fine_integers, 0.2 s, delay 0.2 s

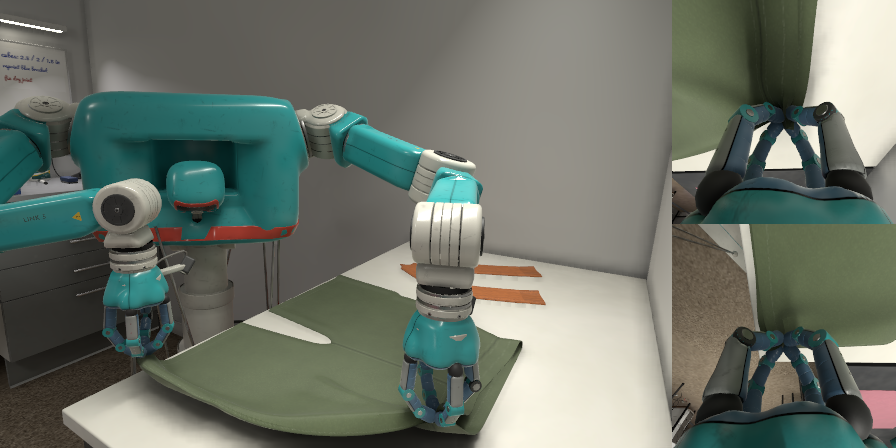R 375 -47 863, 0 0 -100, 100 3 0, 4, tips 0 -10 120, 8 0 120, 0 7 119, -11 0 120. L 576 325 860, 2 1 -100, -2 100 1, 6, tips 0 11 120, 8 0 118, 0 -9 119, -8 0 119. Base. Camera 977 125 1177, -96 18 -21, 18 98 2
37485,-4718,86314,-21868,-22493,39,370,0,-964,11963,764,0,11953,0,746,11886,-1089,0,11954,57603,32485,86033,-263,31163,192,646,0,1112,11999,776,0,11806,0,-873,11909,-762,0,11905,0,0,0

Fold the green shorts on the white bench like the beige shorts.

36054,-3180,88743,-21508,-22129,417,0,0,832,10713,-1911,0,9689,0,-1839,9777,1710,0,9820,56502,33490,87748,-231,30301,1400,0,0,-695,10703,-1739,0,9862,0,1825,9707,1837,0,9702,0,0,0
